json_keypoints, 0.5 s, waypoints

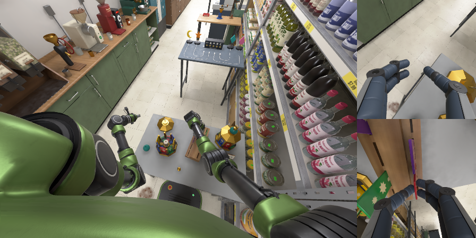R 587 -6 116, 20 1 -98, 13 99 4, 1, tips 0 -11 146, 12 8 147, -12 7 147. L 510 512 211, 51 35 -79, 59 -81 2, 27, tips 0 23 146, 12 -22 147, -12 -21 147. Base. Camera 101 21 1006, 52 15 -84, 27 -96 0
{"right": {"points": [563.0, -7.2, 233.3, 585.9, -16.8, 115.4, 588.7, 4.5, 116.2], "thumb": [0.0, -11.2, 145.8], "index": [11.5, 7.5, 147.2], "middle": [-11.5, 7.2, 147.4]}, "left": {"points": [449.2, 470.1, 305.5, 524.3, 492.9, 211.7, 496.5, 531.2, 210.7], "thumb": [0.0, 22.7, 145.6], "index": [11.5, -22.0, 146.6], "middle": [-11.5, -21.4, 146.5]}, "base": [0.0, 0.0, 0.000]}

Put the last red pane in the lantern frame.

{"right": {"points": [562.1, -5.3, 268.6, 586.4, -12.2, 150.8, 587.6, 7.7, 151.6], "thumb": [0.0, 28.2, 114.0], "index": [11.5, -26.2, 124.5], "middle": [-11.5, -26.5, 123.8]}, "left": {"points": [449.3, 470.1, 305.4, 524.4, 492.9, 211.6, 496.5, 531.4, 210.6], "thumb": [0.0, 23.0, 145.7], "index": [11.5, -22.3, 146.7], "middle": [-11.5, -21.7, 146.6]}, "base": [-0.1, 0.0, 0.000]}
